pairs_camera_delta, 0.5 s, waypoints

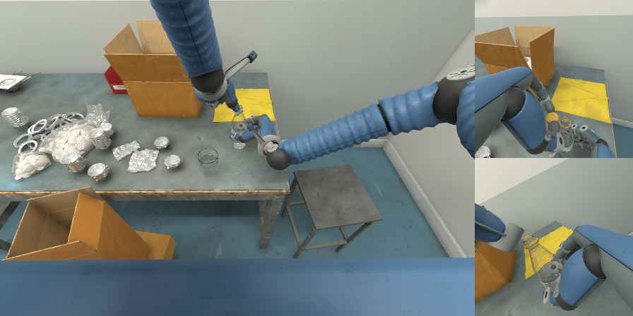R 9 -118 916, -68 -1 73, 57 -64 52, 53, tips 28 35 198, 37 113 200, 7 115 200, -22 107 193. L -22 -199 796, 39 37 84, 55 64 -54, 12, tips 30 -48 176, 32 -100 179, 11 -72 102, -18 -69 90. Camera 712, 0 -64 -76

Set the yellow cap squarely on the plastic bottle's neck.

R: position x=+0 y=+0 z=-1 grip=-15 thumb thumb_x=+1 thumb_y=+30 thumb_z=-7 index index_x=+0 index_y=-18 index_z=-4 middle middle_x=+0 middle_y=-9 middle_z=-2 ring ring_x=+0 ring_y=-2 ring_z=+0 | L: position x=+15 y=-7 z=+7 grip=-12 thumb thumb_x=+1 thumb_y=-7 thumb_z=-2 index index_x=+1 index_y=+6 index_z=-2 middle middle_x=+0 middle_y=+0 middle_z=+0 ring ring_x=+0 ring_y=+0 ring_z=+0
